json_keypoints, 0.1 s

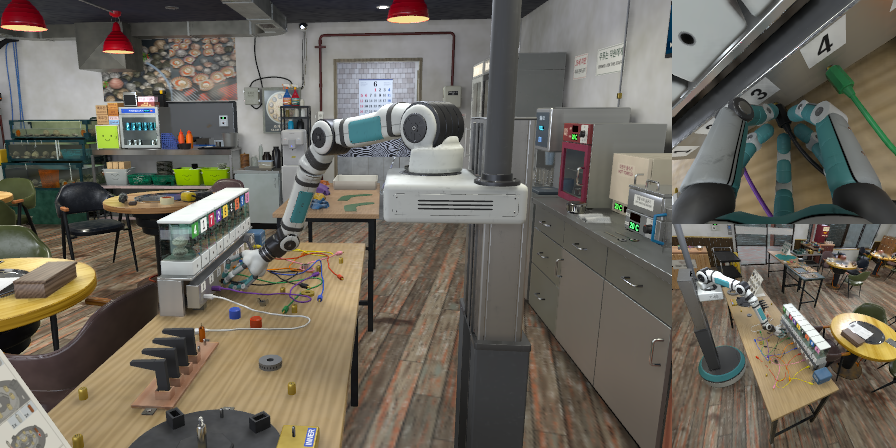R 695 -385 867, 80 2 -60, -60 -2 -80, 28, tips 0 -24 147, 20 -6 147, 13 17 147, -12 17 147, -20 -6 147. Base. Camera 141 1248 1418, 11 -97 -21, -99 -12 -1
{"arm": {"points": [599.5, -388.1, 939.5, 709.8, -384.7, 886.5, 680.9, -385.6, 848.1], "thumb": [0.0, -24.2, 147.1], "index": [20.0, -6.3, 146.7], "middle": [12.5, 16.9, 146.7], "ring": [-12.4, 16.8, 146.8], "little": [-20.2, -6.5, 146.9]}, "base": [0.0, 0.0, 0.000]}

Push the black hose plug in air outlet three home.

{"arm": {"points": [599.5, -388.1, 939.6, 702.1, -385.0, 876.3, 688.6, -385.4, 858.4], "thumb": [0.0, -24.0, 147.0], "index": [3.7, -1.2, 137.9], "middle": [2.3, 3.1, 138.8], "ring": [-2.1, 3.0, 138.3], "little": [-3.8, -1.4, 138.4]}, "base": [0.0, 0.1, 0.000]}
